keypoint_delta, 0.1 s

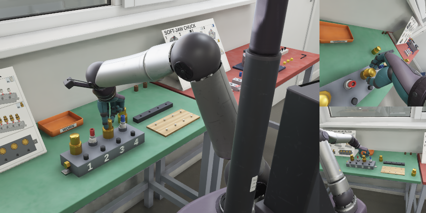R -160 546 978, 1 100 -1, 9 1 100, 32, tips 15 23 125, 24 71 125, 6 71 126, -10 39 64, -21 39 59. Base. Camera 644, 1 44 90, 100 -2 0

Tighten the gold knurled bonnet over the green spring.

R501500497526500503470499503t500500500i500500500m500501500r500500502l500500501 B500500500
